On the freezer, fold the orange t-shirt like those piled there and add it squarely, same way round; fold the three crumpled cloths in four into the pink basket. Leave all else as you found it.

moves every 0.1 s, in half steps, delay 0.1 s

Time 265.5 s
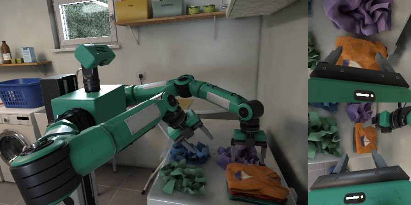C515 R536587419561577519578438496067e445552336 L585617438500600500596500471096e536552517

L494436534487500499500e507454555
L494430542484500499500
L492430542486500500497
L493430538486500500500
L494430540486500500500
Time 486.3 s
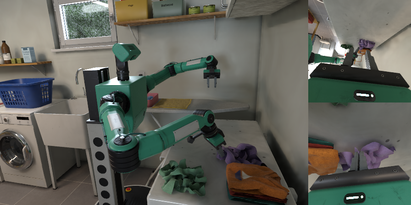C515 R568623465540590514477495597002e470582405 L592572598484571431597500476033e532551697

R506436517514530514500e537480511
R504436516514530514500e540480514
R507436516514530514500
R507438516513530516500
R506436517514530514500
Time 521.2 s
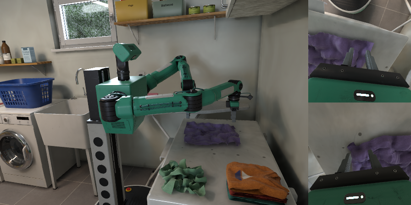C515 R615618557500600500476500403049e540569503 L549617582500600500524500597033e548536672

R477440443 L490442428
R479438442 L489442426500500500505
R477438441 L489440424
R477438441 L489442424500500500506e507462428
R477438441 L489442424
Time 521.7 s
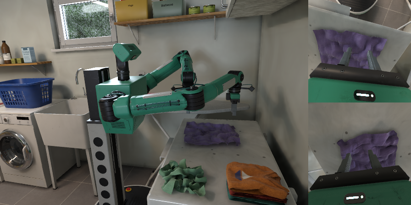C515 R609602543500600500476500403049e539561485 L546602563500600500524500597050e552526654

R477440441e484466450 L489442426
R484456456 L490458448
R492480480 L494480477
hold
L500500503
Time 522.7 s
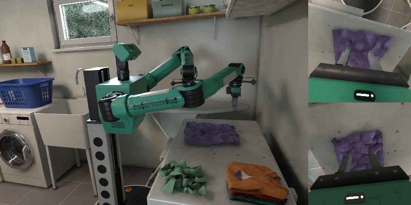C515 R606592533500600500476500403049e536554474 L544592550500600500524500597050e552519641

hold
L496498499
hold
R499508501 L496508501
R501538507 L496538507
R507566513 L494566511
R510580516 L496580513e520532497
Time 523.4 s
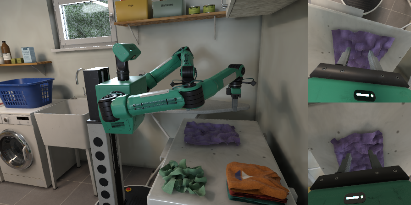C515 R606595533500600500476500403049e536556474 L544595550500600500524500597050e553520641

R510580516 L494580514e518530496
R507578516 L492578514e518532496
R506578517 L492578514e520536494
R506580514 L492578514
R508578514 L493578513
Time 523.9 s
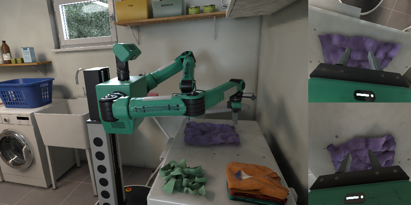C515 R609617537499600500476500403049e538567478 L543617554500600500524500597050e558528640

R507578516 L493578513
R506572514 L494572511
R503552506 L496552507e511526489
R499530501 L497532503
R497512497
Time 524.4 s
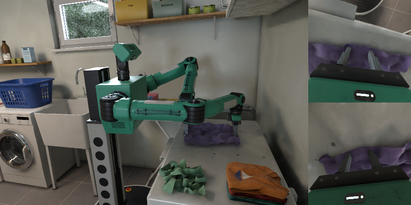C515 R611636541499600500476500403049e539577483 L542636557499600500524500597050e562538637

hold
R499508499500500500495 L499506499500500500493
hold
hold
hold
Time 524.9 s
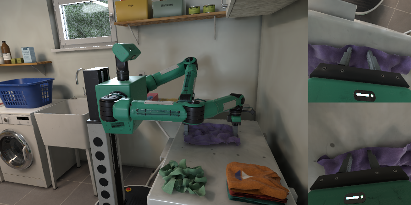C515 R611636541500600499476500403044e539577483 L542637557500600499524500597043e562538637

R497508500500500500493 L500506500500500500493
hold
hold
hold
R497508497501500501494 L499506501500500500494
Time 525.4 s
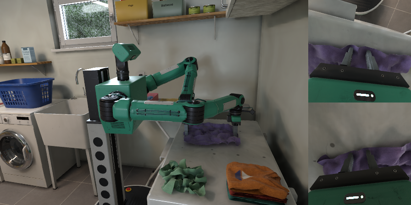C515 R611636541500600499476499403037e539577483 L542637557500600499524500597036e562538637

hold
hold
hold
R499508499500500500494 L500506500501500501494
hold
hold
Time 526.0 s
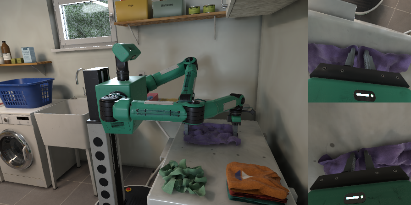C515 R611636540500600500476500403025e539577483 L542637557500600500524500597025e562538637

hold
R497508500500500500493 L497506500500500500493
hold
hold
hold
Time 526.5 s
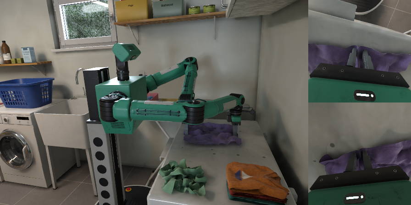C515 R611636541500600499476499403018e539577483 L542637557500600500524500597018e562538637

R499508499500500500494 L499506501500500500494
hold
R497508497500500500495 L500506500500498500496
hold
R497508497500500500495
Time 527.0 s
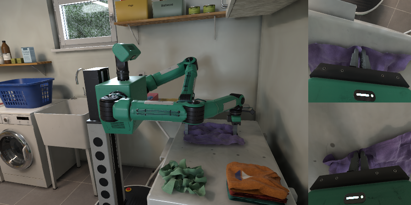C515 R611636541500600500476500403007e539577483 L542637557500600499524501597008e562538637

hold
hold
hold
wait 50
R497496497 L499494501
R497484497 L499484501
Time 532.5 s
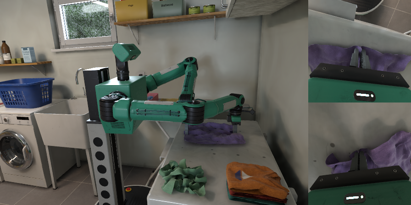C515 R611636541501600500476500403002e539577483 L542637557500600499523501597007e562538637

R499474499 L499474499501500499495
R496464499 L496466499
R496448499 L494450497
R497430497 L493434499
R497422500 L494424500e480462520
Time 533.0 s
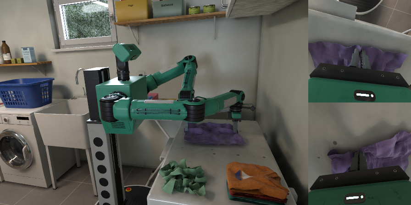C515 R611629540500600499476500403002e539574482 L542630557501600500523500597006e560534639

R496422499 L493424499e479462518
R497424497 L493422499e479466518
R497422497 L493422499e480470520
R497422497 L494422500e480472517
R497426500501500501500 L494426503e482474518
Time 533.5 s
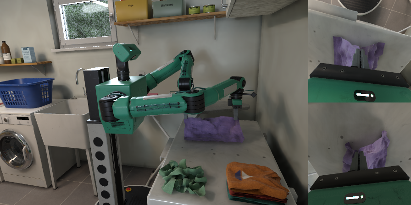C515 R611609540500600500476500403002e538563483 L541610557501600500523500597002e554524644

R501440518508500500500 L499440518e480484534
R507454538516500496500 L504456538e480496551
R508464551517500494500 L506464551e477502562
R510462552518500496500 L507464552e477504562
R508464551520500494500 L506464551e476504558
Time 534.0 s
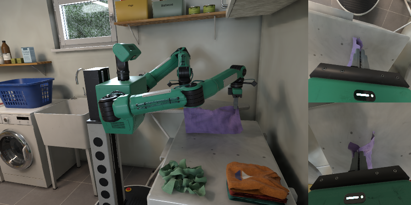C515 R613595547502600508477508403002e538557487 L541595564501600500523500597002e548520655

R508466551520500494500 L506466551501500501500e475506557
R508480557520500494500 L507480558507500499500e477508551
R513496566521500496500 L513496566514500497500e482512544
R514506571523500494500 L514506571517500497500e482512538
R514506571523500494500 L514506571517500497500e482512538
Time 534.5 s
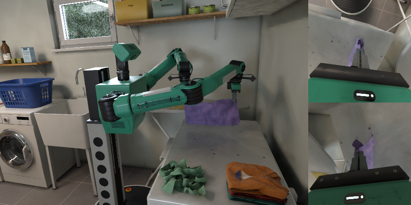C515 R616589562506597525477526406002e539557495 L544589579501600504523496597002e542522669

R514504571521502493500 L511504571517500494500e482512538
R514502571521502493500 L513504572518500496500e482514535
R514504571521500493500 L514504571518500496500
R513504564520500494500 L514504565516500496500
R507502541514500497500 L506502540511500497500
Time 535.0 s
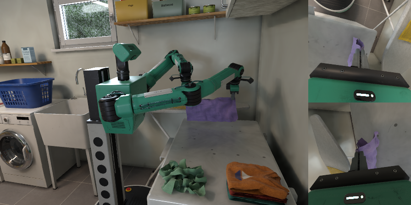C515 R621590581511590543479545413002e540561506 L549591599505598519523481595002e536525680

L500500514
hold
hold
hold
hold
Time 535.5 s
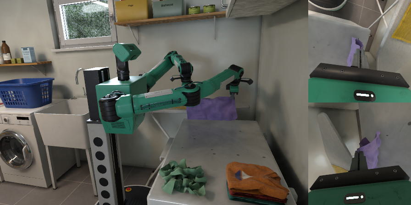C515 R622591586512587549479550416002e539562509 L550591604506597524523476594002e535527682

L497498500
R494496500
L499498499
hold
hold
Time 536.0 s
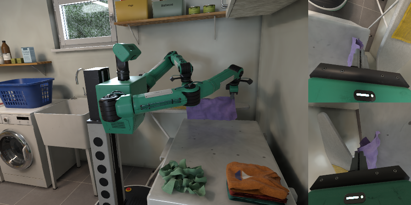C515 R622591587512587549479550416002e539562509 L550591604506597524523476594002e534527683

hold
hold
R497498497
hold
hold
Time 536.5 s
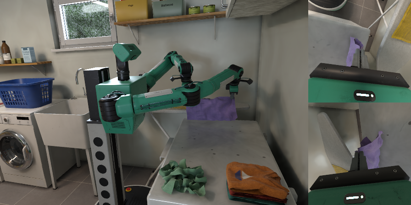C515 R622591587512587549479550416002e539562509 L550591604506597524523476594002e534527683

hold
hold
hold
hold
hold
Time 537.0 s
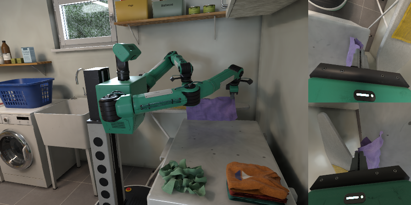C515 R622591587512587549479550416002e539562509 L550591604506597524523476594002e534527683

hold
hold
hold
hold
hold
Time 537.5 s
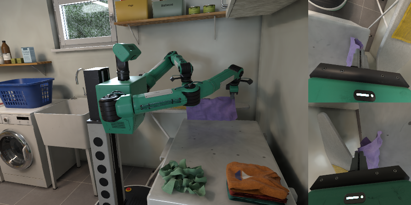C515 R622591587512587549479550416002e539562509 L550591604506597524523476594002e534527683

R496500499 L496500499
R496512496501500499500 L496510496504500499500
R497524494504500499500 L494522494507500499500
R499532490 L496530493510500499500
R499532487504500499500 L496530490511500497500
R493524482506500497500 L493526482513500496500
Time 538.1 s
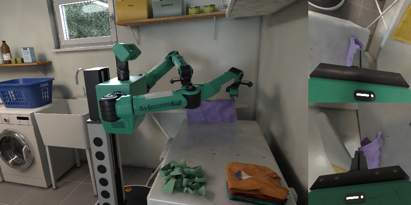C515 R622596586512586550480551417002e540566506 L550596603506596527522472593002e537527679

R490520470506500497500 L489520472513500496500e531478438
R489516460507500499500 L489516463513500496500
R487516459 L489516460513500496500
R487514453504500499500 L487516453511500497500
R484514445504500499500 L484514445510500499500
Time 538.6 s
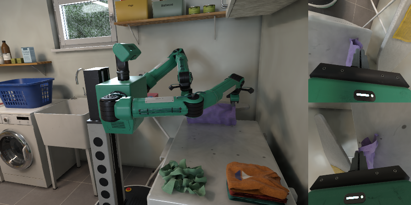C515 R620602578513583554480555419002e540572493 L548602596510592538521460589002e545522663

R482512436 L482512436510500499500
R482510436503500500500 L483510435508500497500
R482510436503500500500 L483510435508500497500e520492404
R483510438504500499500 L482512439508500497500e516494402
R484516442 L483518443508500497500
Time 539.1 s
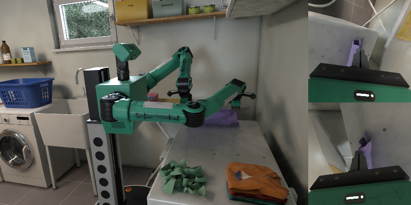C515 R617606563514582556480558421002e537578476 L544605581511588546520452586002e553519639

R484524448503500500500 L486524446507500499500
R484526450503498500500 L487528450506500500500
R486526449504498499500 L487526450506502497500
R486526449504500499500 L486526452506502497500
R486526449 L484528450506500497500
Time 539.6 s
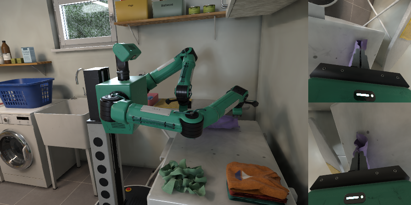C515 R613612549514580559481560422002e532584462 L541612567513584552520446582002e556521617

R487530453 L487532453506500500500
R487534456 L489534455504500499500
R487538456 L489536458504500499500e499528434
R487538456 L487538456504500499500e496528434
R487536456 L487538456504500499500
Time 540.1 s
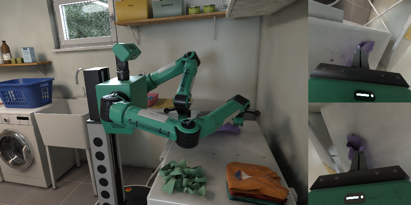C515 R610621537514579559481561423002e526590452 L538621554514581556519442579002e556528599

R487536456 L487538456504500499500
R489536458 L487538459504500499500
R487536459 L487534459
R487526465 L490526465501500499500
R490518470 L490518470
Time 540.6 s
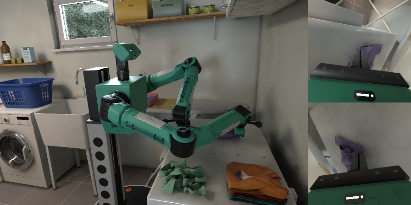C515 R607631525514579560481561423002e520596445 L535631543514579560519439577002e555536583

R492514475 L492514475
R493512476 L493512476
R494506486
L497502497
hold
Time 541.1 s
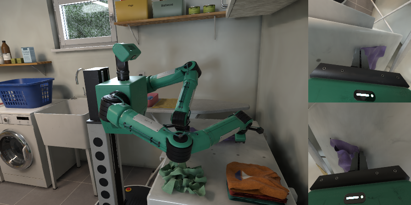C515 R606635518514579560481561423002e516598440 L533635536515579560518438576002e553541576

hold
L499498501
hold
R500498503
hold
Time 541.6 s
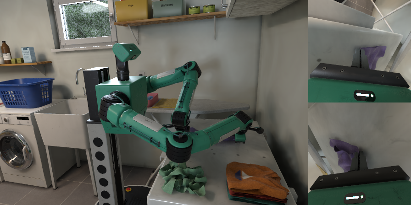C515 R606635518514579560481561423002e516598440 L533635535515579560518438577002e553541576

R500498503
hold
hold
R499498501497500500510 L499498501497500500510
R497498500494500500508 L499498501493500501508
R497500497493500501500 L499498501493500501500
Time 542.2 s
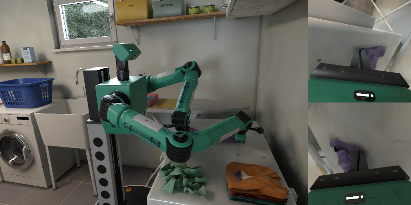C515 R606634518514579559482561423012e517597441 L533635535515579559518439577012e553541576

R497498497492500503500 L499498499492500503500
R497498492482500504500 L496498490484500504500
R494500486472500506500 L494498483475500506494e513492533
R493498484467500507500 L494500483470500507500
R493498482466500508503 L493500482470500507510
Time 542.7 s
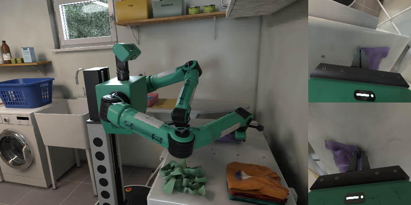C515 R605635516512587548480549416010e519593442 L532635533512586549520450584002e555539581

R494498480466500508503 L493500482470500507500
R494494480469500508504 L494498480470500507511
R493480487475500506500 L499482484475500506500
R492464492482500504505 L501468490479500504504
R490456496486500503500 L504458493482500504500
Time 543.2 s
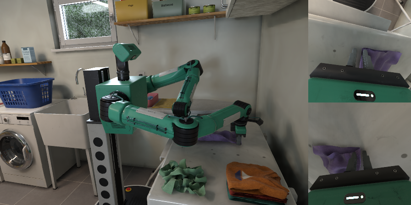C515 R604634510505597522477523405017e524583446 L531634528506597525523474594017e559539592

R490458499487500504500 L503460494482500504500
R494472500492500503500 L500474497489500503500
L500490500
hold
hold
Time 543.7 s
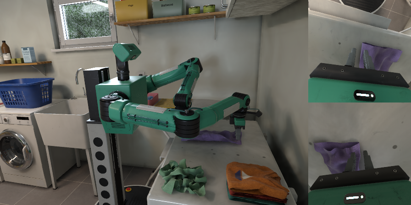C515 R603626510503599513476514404022e526577448 L532626527503599514523486596021e561537600

R490484501501486496504 L510484521496514501504
R483470503501470493507 L524470541492530503508e508490571
R482462504503464492500 L531462551489536503500
R480464506503464492504 L530464550489536503503
R482464501503466492500 L531464548490536504500
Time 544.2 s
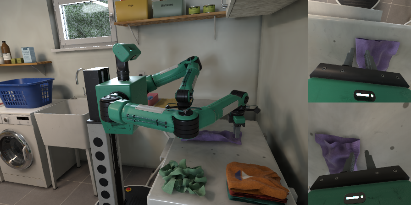C515 R600621510505599516493516401029e524576445 L537621533504600508539491592029e562535612

R482464501501466493504 L530464547492536503504
R480464503501464493500 L530464547492536503500
R477464503501464493503 L528462548490536501504
R479464501503464492500 L528462548490536504500e490508586
R480464503504466493504 L528464548490536504503
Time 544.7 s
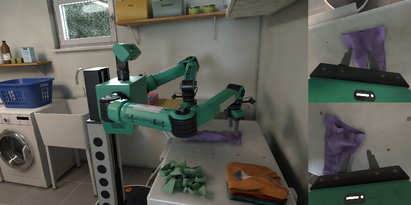C515 R596612510506598519526517405040e521573441 L545612545502600498567500574040e562537635

R480464503504466493500 L530464547492536503500
R480466503501466493500 L530466544490536501500
R473474510500464492500 L533474533492534500500
R466482520500464492503 L537484520492534497504
R463486525500466492500 L540488511493536496500
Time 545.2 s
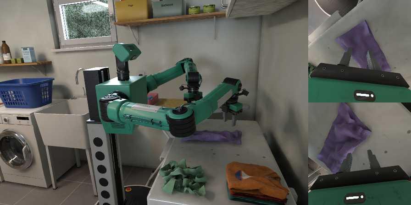C515 R590604511506597523556516418044e519571438 L553603556498599489587507549043e558540655

R463486525500466492500 L540490508492536494500
R462486524499466490500 L538490510492534494500
R462486524499466490504 L537490511492536494503e496514518
R462486527500466492500 L540488511493536496500
R462486527500466492500 L540488511493536496500
